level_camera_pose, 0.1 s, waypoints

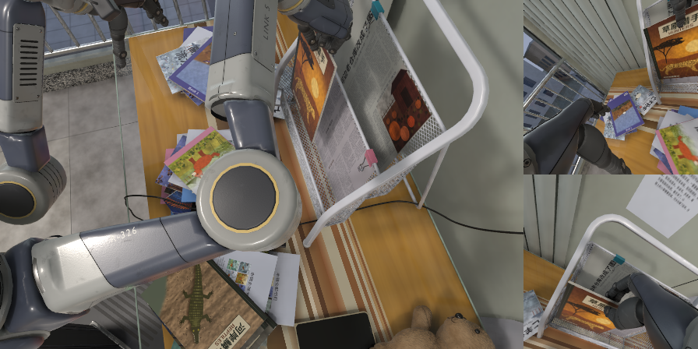R 79 473 466, -4 99 10, 99 3 14, 0, tips 15 44 123, 25 56 125, 6 58 123, -11 43 56, -22 42 51. L -236 483 498, 0 100 0, -52 0 -86, 96, tips 15 12 123, 21 -106 124, 4 -106 125, -13 -107 122, -28 -104 102. Camera 851, -3 91 42, 100 4 0
R520618366496599510599503514000t500500500i500500500m500500500r500500500l500500500 L441621375500600500448500414096t500500500i500500500m500500500r500500500l500500500

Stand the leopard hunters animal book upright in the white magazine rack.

R521626368496600509598502517000t505528485i496486494m499489495l501500500 L441621374500600500448500414096
